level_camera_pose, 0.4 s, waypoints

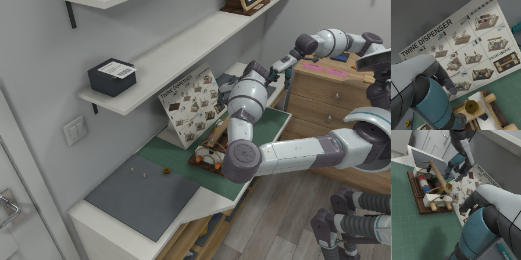R 402 821 1368, -17 98 -6, -93 -18 -31, 85, tips 21 -14 152, 22 129 153, 9 54 93. L 152 840 1213, -1 100 -1, 88 1 -47, 28, tips 21 -25 153, 22 -91 155, 8 -55 92. Base. Camera 1034, 0 63 78, 100 1 0
R600705592483598494407482469085t500500500i500500500m500500500 L538710553499600499588501453028t500500500i500500500m500500500 B500500500

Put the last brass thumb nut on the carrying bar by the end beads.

R600705592483598494407482468085 L507717531499600499590501456027m500500501
